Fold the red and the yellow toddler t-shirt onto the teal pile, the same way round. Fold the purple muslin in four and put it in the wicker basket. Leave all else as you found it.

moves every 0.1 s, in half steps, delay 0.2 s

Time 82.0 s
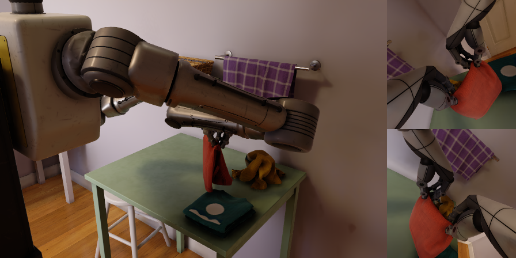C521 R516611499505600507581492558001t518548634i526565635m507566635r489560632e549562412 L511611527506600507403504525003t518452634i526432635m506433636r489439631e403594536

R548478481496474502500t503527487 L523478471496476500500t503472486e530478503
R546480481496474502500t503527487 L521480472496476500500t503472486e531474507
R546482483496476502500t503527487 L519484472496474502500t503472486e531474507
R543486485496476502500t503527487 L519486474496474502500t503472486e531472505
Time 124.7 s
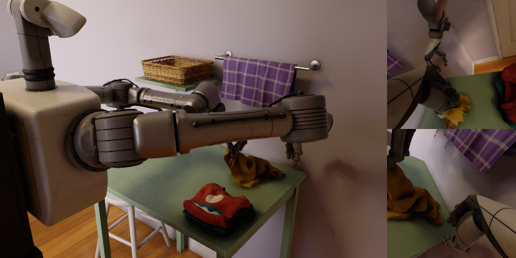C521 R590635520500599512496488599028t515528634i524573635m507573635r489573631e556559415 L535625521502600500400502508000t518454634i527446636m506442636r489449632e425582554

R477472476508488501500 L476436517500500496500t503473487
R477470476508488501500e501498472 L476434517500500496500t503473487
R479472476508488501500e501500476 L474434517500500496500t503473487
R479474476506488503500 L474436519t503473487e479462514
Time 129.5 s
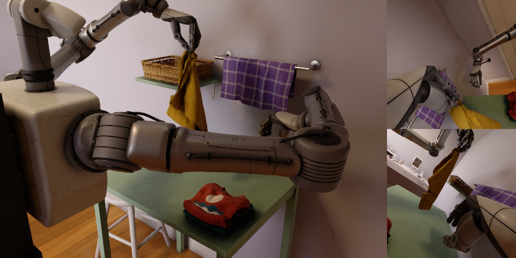C521 R562610505472587541450450571028t515528634i524573635m507573635r489573631e556570390 L495537535526597498404526508000t518454634i527445636m506442636r489449632e387540568

Lt503473487
Lt503473487
Lt503473487
Lt503473487
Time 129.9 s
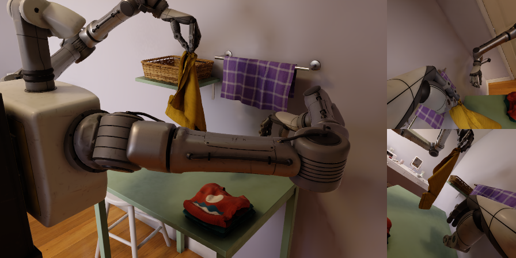C521 R562610505472587541450450571028t515528634i524573635m507573635r489573631e556570390 L495537535526597498404526508000t518454634i527445636m506442636r489449632e387540568

Lt503473487 B496504500
Lt503473487 B487513500
Lt503473487 B476524500
Lt503473487 B468532500
Lt503473487 B465536500
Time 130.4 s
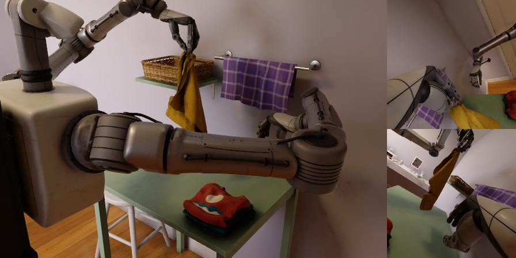C521 R558611505471586541450450571028t515528634i524573635m507573635r489573631e553570390 L492538535525597498404525508000t518454634i527445636m506442636r489449632e384540568

Lt503473487 B467534500
Lt503473487 B474526500
Lt503473487 B485514500
Lt503473487
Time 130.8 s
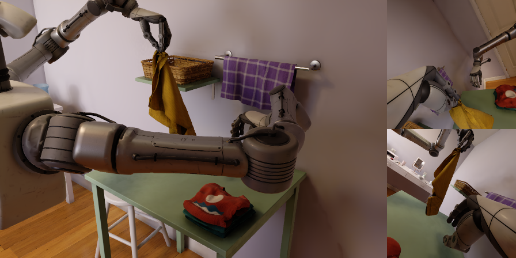C521 R535609503472587541450450571028t515528634i524573635m507573635r489573631e533570388 L468537533526596498404526508000t518454634i527445636m506442636r489449632e363540566

Lt503473487
Lt503473487
Lt503473487
Lt503473487
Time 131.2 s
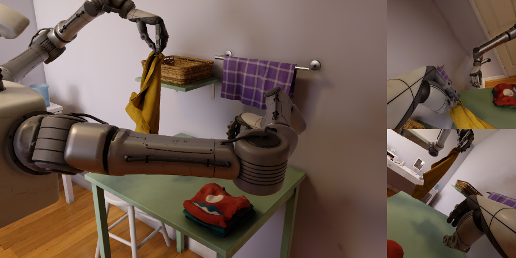C521 R535610503471587541450450571028t515528634i524573635m507573635r489573631e528570388 L468538533525597498404526508000t518454634i527445636m506442636r489449632e359540566

Lt503473487
Lt503473487
Lt503473487
Lt503473487
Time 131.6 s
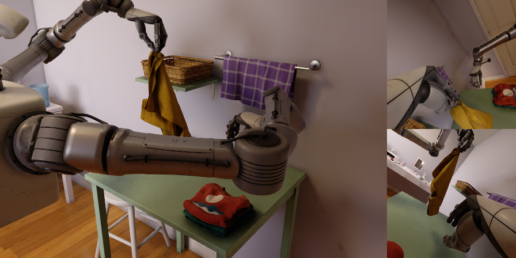C521 R533609503472587541450450571028t515528634i524573635m507573635r489573631e528570387 L466537533526597498404526508000t518454634i527445636m506442636r489449632e359540566

Lt503473487
Lt503473487
Lt503473487
Lt503473487
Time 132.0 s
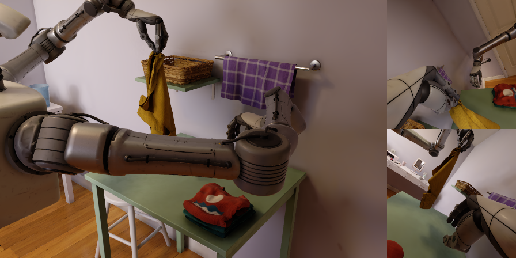C521 R534610503472587541450450571028t515528634i524573635m507573635r489573631e528570387 L467537533526597498404526508000t518454634i527445636m506442636r489449632e359540566

Lt503473487
Lt503473487
Lt503473487
Lt503473487
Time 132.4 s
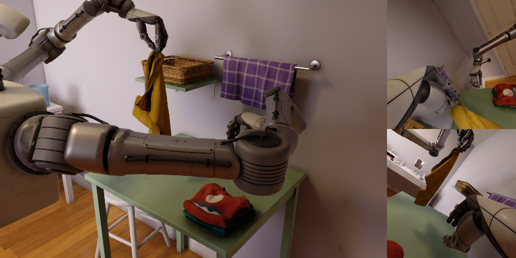C521 R534610503472587541450450571028t515528634i524573635m507573635r489573631e528570387 L467537533526597498404526508000t518454634i527445636m506442636r489449632e359540566

Lt503473487
Lt503473487
Lt503473487
Lt503473487
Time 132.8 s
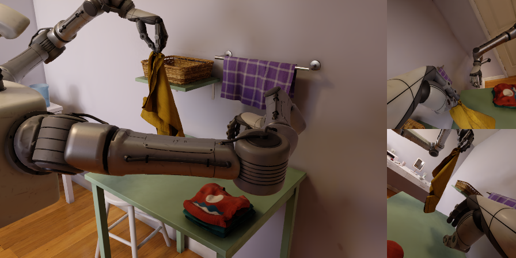C521 R534610503472587541450450571028t515528634i524573635m507573635r489573631e528570387 L467537533526597498404526508000t518454634i527445636m506442636r489449632e359540566

Lt503473487
Lt503473487
Lt503473487
Lt503473487
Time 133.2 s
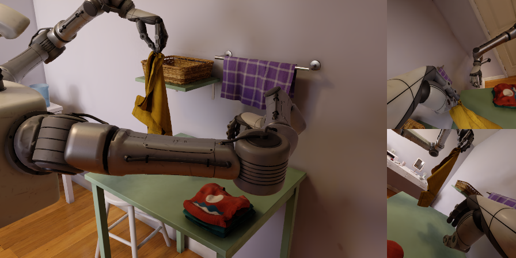C521 R534610503472587541450450571028t515528634i524573635m507573635r489573631e528570387 L467537533526597498404526508000t518454634i527445636m506442636r489449632e359540566

Lt503473487
Lt503473487
Lt503473487
Lt503473487
